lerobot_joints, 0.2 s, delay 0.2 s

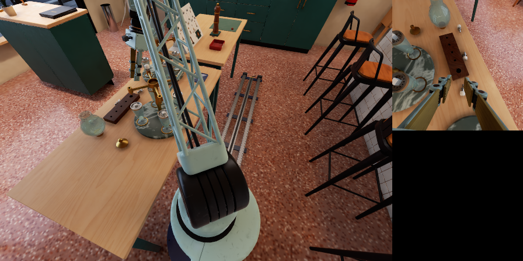R joints 47 50 78 23 66 -124, 705 -548 151, 13 38 -91, 91 -42 -5, 39. Torso joints 54. Base. Camera 9 140 727, 24 -58 -78, -93 -38 0
{"j1.pos": 47.0, "j2.pos": 50.2, "j3.pos": 77.8, "j4.pos": 22.9, "j5.pos": 65.9, "j6.pos": -123.6, "grip.pos": 22, "t1.pos": 54.1, "forward.pos": 0.0, "left.pos": 0.0, "turn_left.pos": 0.0}

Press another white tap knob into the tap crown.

{"j1.pos": 45.5, "j2.pos": 52.6, "j3.pos": 77.6, "j4.pos": 16.3, "j5.pos": 57.1, "j6.pos": -122.9, "grip.pos": 22, "t1.pos": 54.1, "forward.pos": 0.0, "left.pos": 0.0, "turn_left.pos": 0.0}
